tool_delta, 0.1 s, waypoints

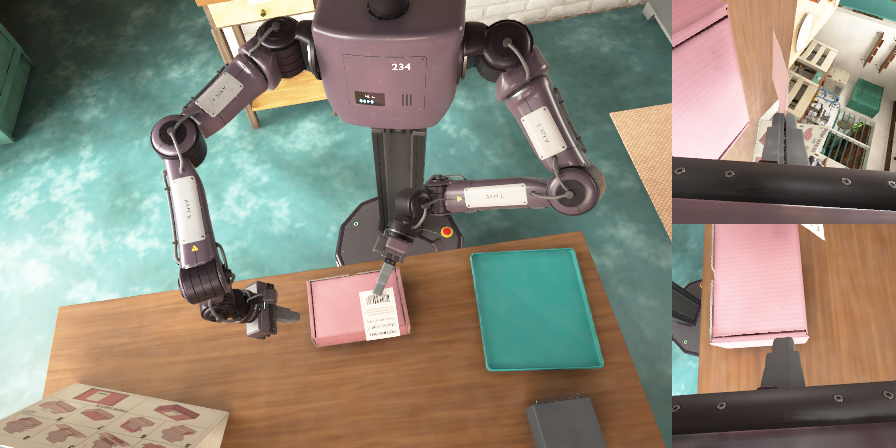R -229 1053 335, 57 82 7, 12 0 -99, 0. L -34 1033 385, -43 36 -83, 5 -91 -42, 0. Base. Camera 1207, -11 88 47, 99 12 0

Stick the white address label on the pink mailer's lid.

R500500500 L470495505500500500501 B500500500
